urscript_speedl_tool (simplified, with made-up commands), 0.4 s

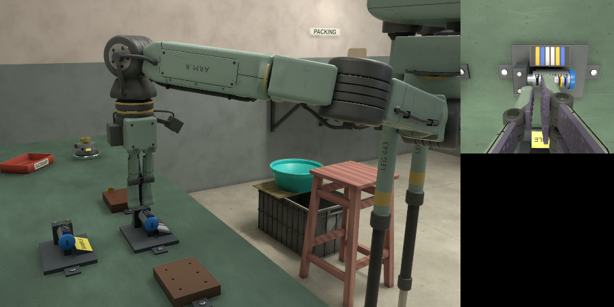R -166 263 700, -1 100 0, 47 1 -88, 7. Camera 1158, 0 25 97, 100 0 0

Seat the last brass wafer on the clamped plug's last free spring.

speedl(in_tool([-0.015, -0.157, -0.016, 0.00, 0.00, 0.00]), a=5)
rq_move(237)
